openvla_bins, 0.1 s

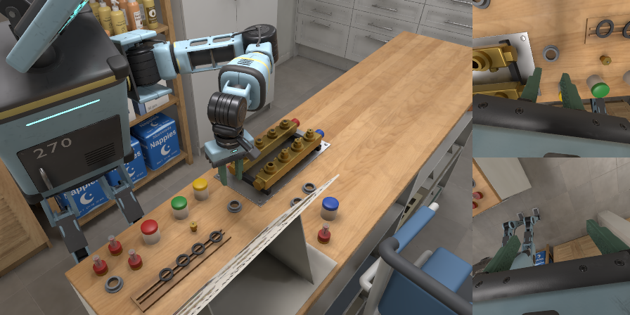R -634 92 567, 3 76 65, -80 41 -43, 110. L -13 51 943, 3 75 66, -88 33 -33, 32. Base. Camera 763, -3 -76 -65

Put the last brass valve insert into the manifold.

128 128 128 128 128 128 255 113 138 120 128 134 134 74 128 128 128
